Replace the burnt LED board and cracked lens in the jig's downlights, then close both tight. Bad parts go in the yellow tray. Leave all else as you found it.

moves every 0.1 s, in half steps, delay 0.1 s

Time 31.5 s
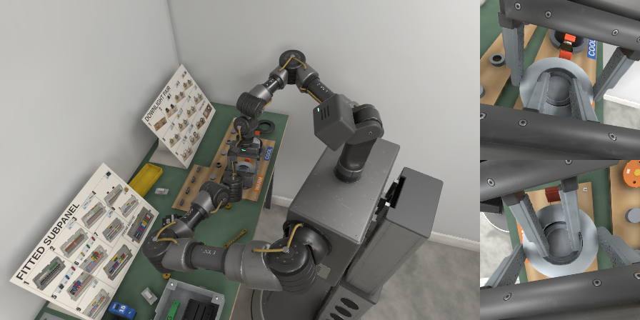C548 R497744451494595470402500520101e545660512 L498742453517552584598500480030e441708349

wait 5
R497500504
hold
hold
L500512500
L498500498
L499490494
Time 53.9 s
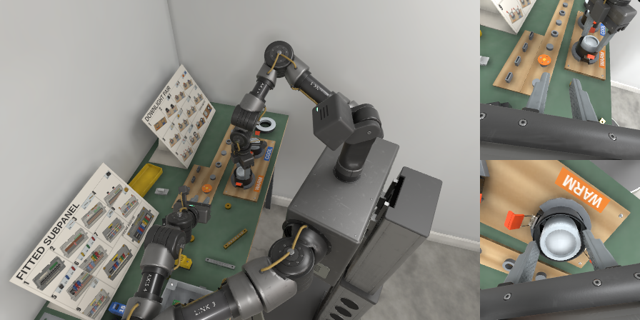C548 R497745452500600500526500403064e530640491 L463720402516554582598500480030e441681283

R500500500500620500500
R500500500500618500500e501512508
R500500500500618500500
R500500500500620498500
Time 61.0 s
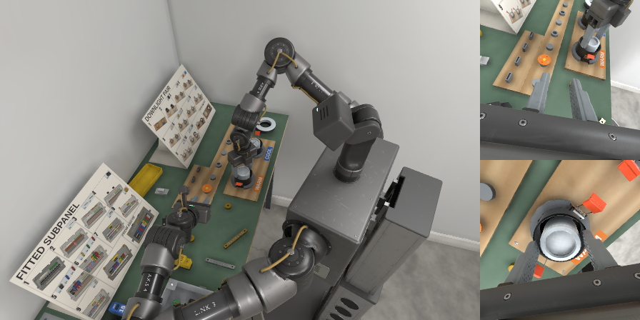C548 R497745452500600500592500540063e530635487 L463720402516554582598500480030e441681283

R502500500500620500500
R500500500500618500500e500510510
R500500500500620500500
R500500500500620500500
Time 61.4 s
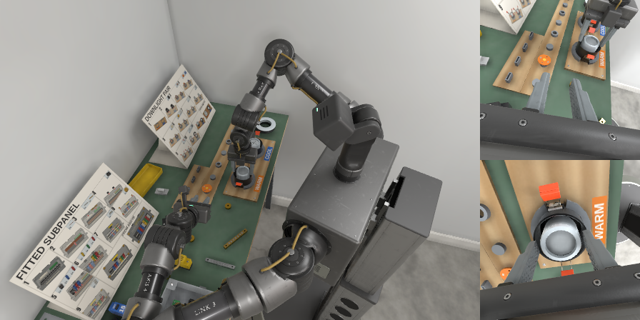C548 R497745452500600500591500459063e530637489 L463719402516554582598500480030e441681283

R500500498500620500500e501512508
R500500500500618500500
R500500500500620500500
R502500500500620500500e501512508
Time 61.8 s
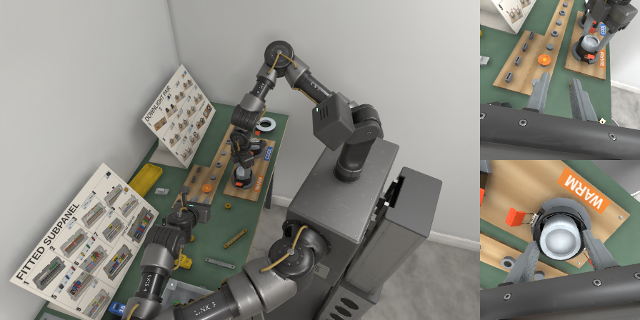C548 R497745452500600500530500404063e530641492 L463720402516554582598500480030e441681283

R500500500500618500500
R502500500500618500500
R500500500500618500500e501512508
R500500500500618500500
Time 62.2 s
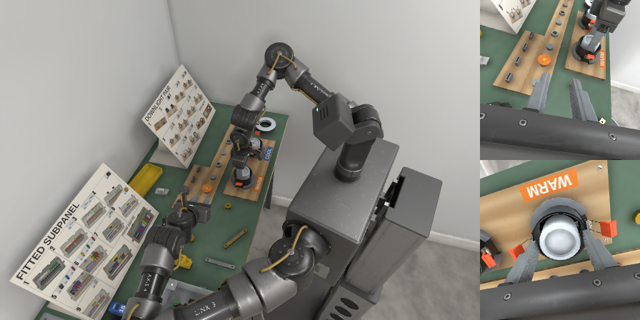C548 R497745452500600500449500414063e530643493 L463720402516554582598500480030e441681283

R500500500500618500500
R500500500500618500500e499510504
R500500500500620500500
R500500500500620500500
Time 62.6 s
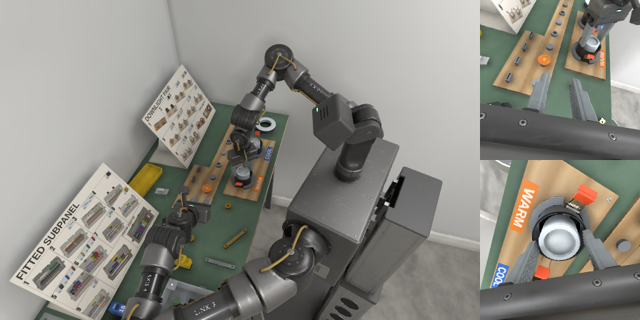C548 R497745452500600500402500480063e530645495 L463720402516554582598500480030e441681283

R502500500500618500500
R502500500500620500500e499510504
R500500500500618500500
R500500500500618500500
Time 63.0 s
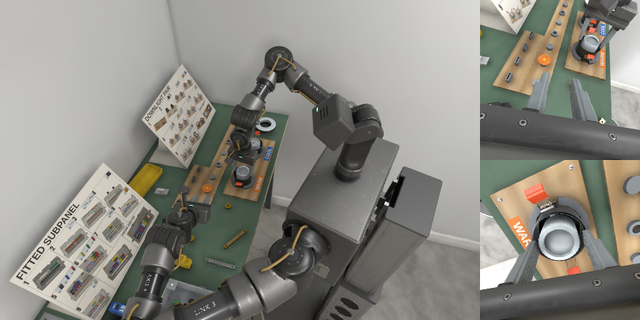C548 R497745452500600500419499559063e530648496 L463720402516554582598500480030e441681283

R500500500500620500500e499512504
R500500500498620500500
R500500500498618500500
R500500500500602500500e499510504
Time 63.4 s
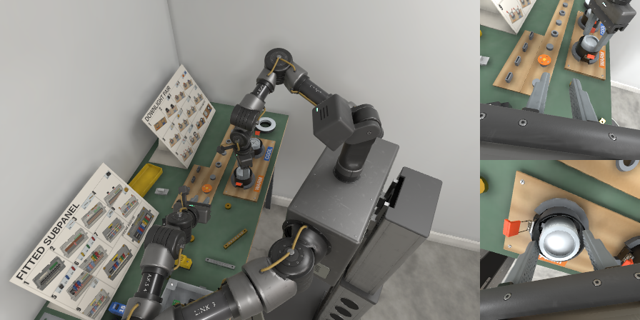C548 R497745452500600500490500599063e530651497 L463720402516554582598500480030e441681283

R500500500500558500500
hold
hold
R500500500500500500500
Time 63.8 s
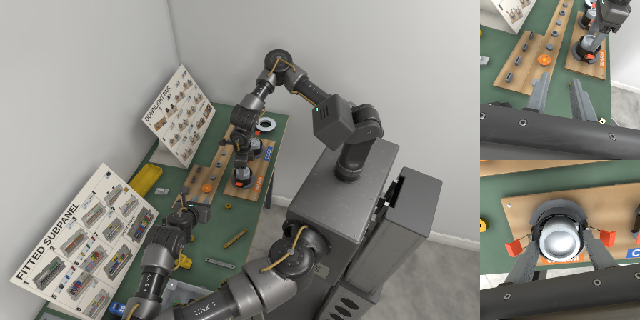C548 R497745452500600500516500599063e530651497 L463720402516554582598500480030e441681283

R500500500500500500460
R500500500500500500460
R502500500500500500460
R502500500500500500490
R502500500500484500490
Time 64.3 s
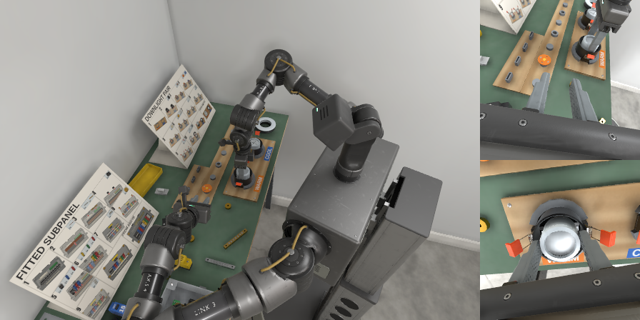C548 R497745452500600500516500599055e530651497 L463720402516554582598500480030e441681283

R502500500500442500490
R500500500500406500500e499486494
R500500500500390500500
R502500502500388500500
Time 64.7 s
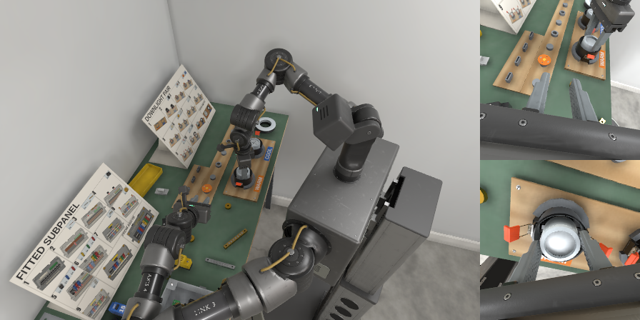C548 R497745452500600500462500593055e530650497 L463719402516554582598500480030e441681283

R502500502502386500500
R502500502502386500500e499484492
R500500502502386500500
R500500502502384500500
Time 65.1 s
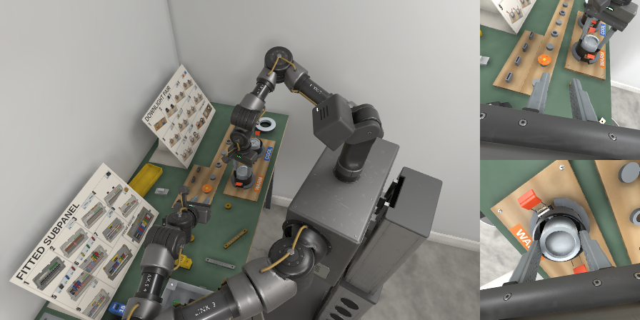C548 R497745452500600500407500538055e530647496 L463720402516554582598500480030e441681283

R499500504502386500500e499484492
R499498504500388500500
R499500504500388500500
R500500502502386502500
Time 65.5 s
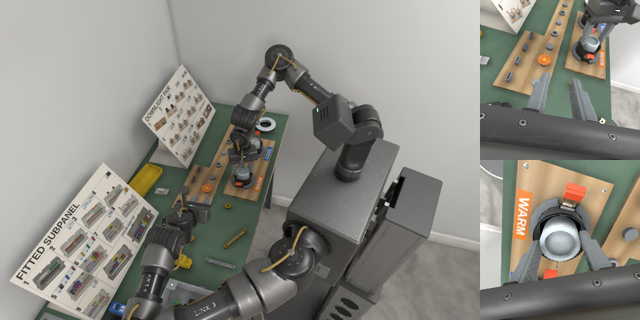C548 R498745452501600499408500460055e530645495 L463720402516554582598500480030e441681283

R500500502502386502500e498482490
R498500502500386502500
R498500502500386500500
R498500502500404500500
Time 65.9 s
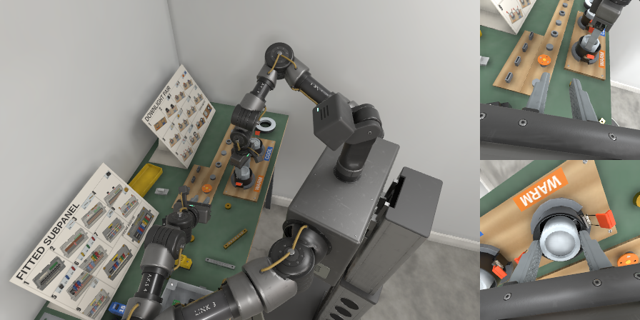C548 R497745452500600500465500406055e530642493 L463720402516554582598500480030e441681283

R500500502500444500500
hold
hold
hold
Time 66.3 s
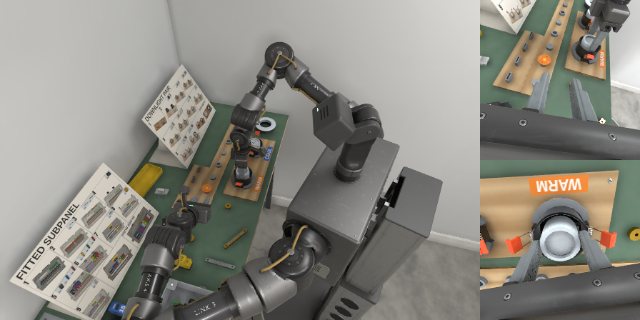C548 R497745452500600499489499401055e530642493 L463720402516554582598500480030e441681283

R500492500
R500484500
R500478500e507478493
R500480500
hold
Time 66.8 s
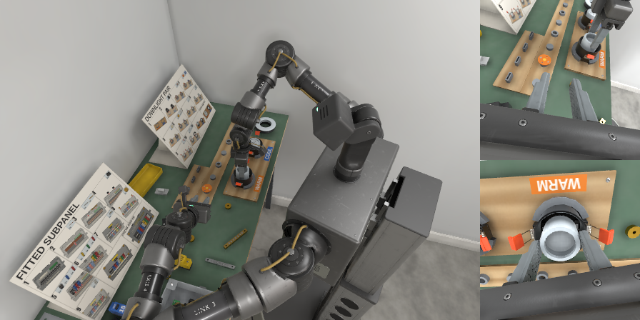C548 R497742452500600500489500401055e531639492 L463720402516554582598500480030e441681283

hold
R500500500
hold
hold
R502486500
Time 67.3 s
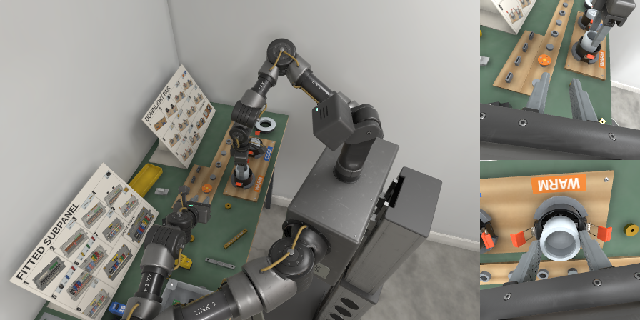C548 R497741452500600500489500401055e532638492 L463720402516554582598500480030e441681283

R500472500
R500464500500506500500
R500464502502516500500
R494460515500542500500
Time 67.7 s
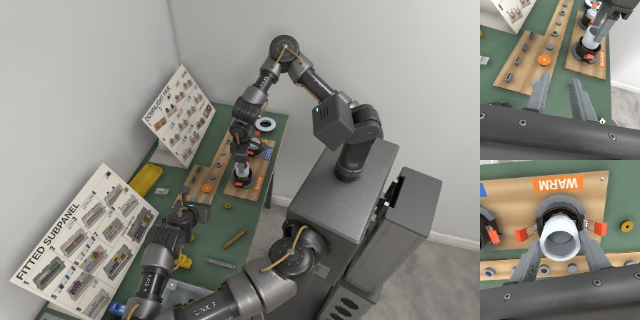C548 R497735452500600500484500401055e534634492 L463720402516554582598500480030e441681283

R481458533500568500500
R469470558500580500500e522492518
R457482578500582500500e516502517
R452492588500584500500
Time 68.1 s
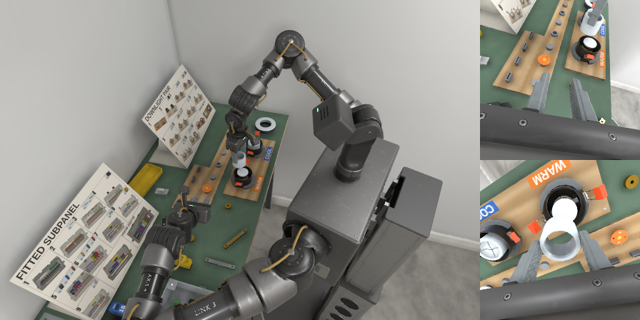C548 R492728463500600500438500422055e538633495 L463719402516554582598500480030e441681283

R450498585500586500500
R455500578502586500500
R461500571502584500500
R461504569502584500500
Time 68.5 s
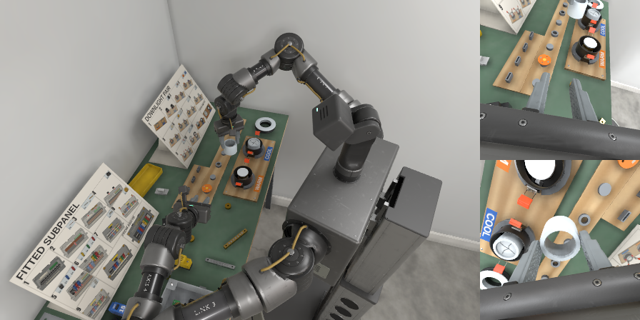C548 R482728479500600499404500471055e538638498 L463720402516554582598500480030e441681283

R461510567502582500500
R466524560502574500500e482534501
R475542545500560500500e482536501
R486566524500534500500
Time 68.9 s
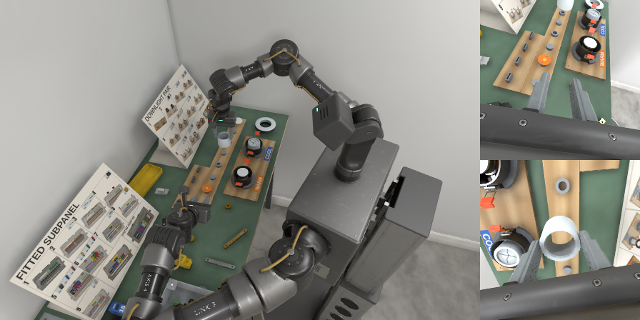C548 R476733491500600499403501522055e534645498 L463720402516554582598500480030e441681283

R495580509
R500572500502502502500
R500552498
R500534498
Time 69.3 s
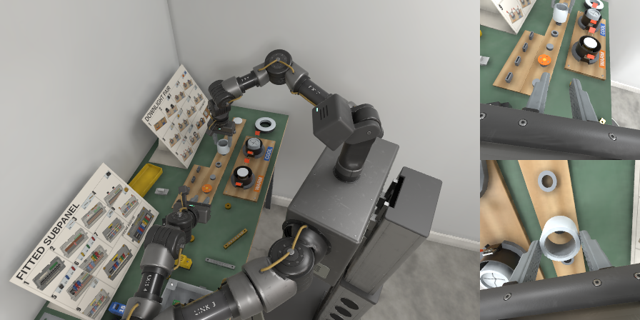C548 R475747492500600500404500529055e532654500 L463720402516554582598500480030e441681283

R500524500
R500514500
hold
hold
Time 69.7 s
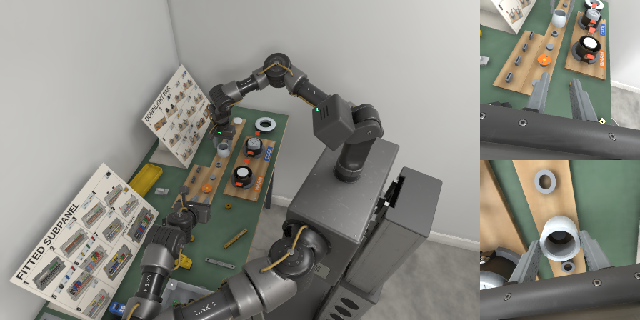C548 R475750492500600500404500528055e531656500 L463720402516554582598500480030e441681283

R502500500500500500510
hold
hold
hold
R500498500
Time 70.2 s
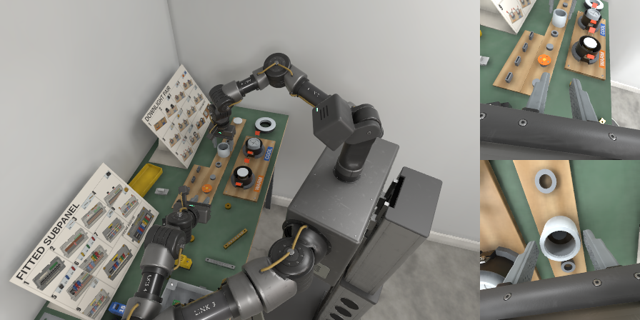C548 R475750492500600500404500528065e531656500 L463720402516554582598500480030e441681283

R500486500
R500468498
R503446496
R508430489
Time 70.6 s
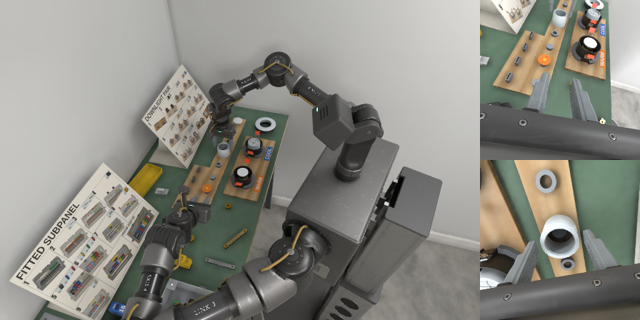C548 R475746492500600500404500528065e532653500 L463720402516554582598500480030e441681283

R519436467
R533450442e520458501
R545474422e516468500
R550490411500500500491
